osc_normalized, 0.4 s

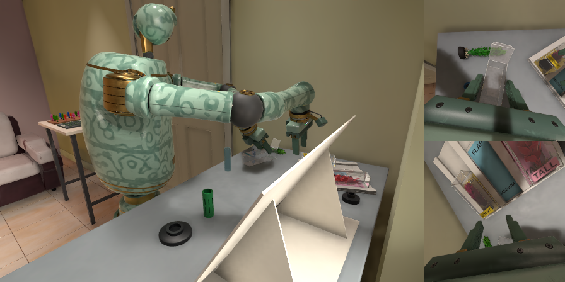R 644 -40 881, 15 21 -97, -69 -68 -26, 51. L 531 51 849, 54 30 -79, 48 -88 -1, 51. Base. Camera 318 -856 1178, -1 95 -30, 100 -1 -4

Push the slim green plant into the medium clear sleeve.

[0.000, 0.000, 0.000, 0.000, 0.000, 0.000, 0.08, 0.001, -0.002, -0.124, 0.000, 0.000, 0.000, 0.07, 0.000, 0.000, 0.000]
